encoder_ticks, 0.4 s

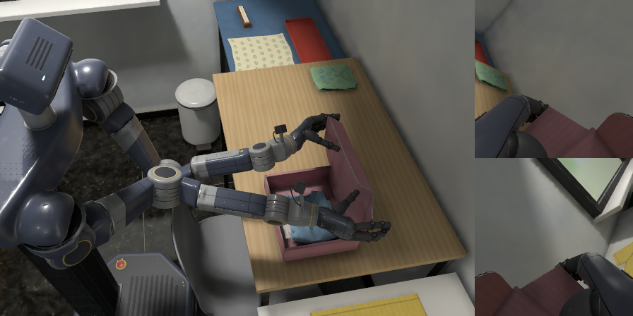R joints -46 66 80 58 -50 4 70, 787 -86 1090, 90 42 -7, 43 -90 7, 96, tips 15 -13 123, 21 106 124, 4 106 125, -12 107 122, -28 105 102. L joints -29 41 28 68 -84 -33 146, 749 183 1088, 98 -16 -7, -17 -98 -7, 96, tips 15 12 123, 21 -106 124, 4 -106 125, -12 -107 122, -28 -105 102. Torso joints 601. Base. Camera 445 -641 1996, 1 63 -78, 100 -3 -1
1526,2803,2957,2704,1481,2095,2840,96,15,-13,123,21,106,124,4,106,125,-12,107,122,-28,105,102,1714,2520,2370,2820,1090,1669,3706,96,15,12,123,21,-106,124,4,-106,125,-12,-107,122,-28,-105,102,601,0,0,2048

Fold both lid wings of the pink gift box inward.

1654,2585,2545,2776,1696,1934,3001,96,15,-13,123,21,106,124,4,106,125,-12,107,122,-28,105,102,1724,2463,2390,2904,1294,1763,3517,96,15,13,123,21,-107,124,4,-106,125,-13,-106,122,-28,-105,102,601,0,0,2048
